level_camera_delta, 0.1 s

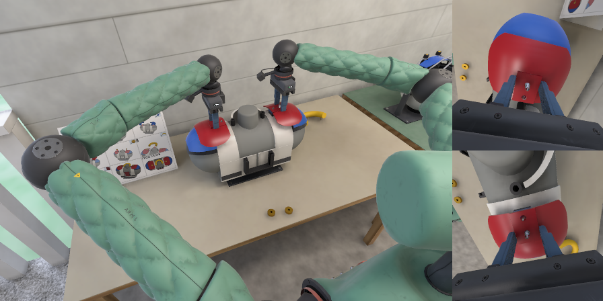R 186 543 855, 0 100 0, -33 0 94, 43. L -79 544 763, -1 100 -1, -32 0 95, 44. Base. Camera 827, -4 67 74, 100 6 0

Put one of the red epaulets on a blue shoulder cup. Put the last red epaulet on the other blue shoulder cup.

R503500501501500497490 L497502500499500504491 B500500500
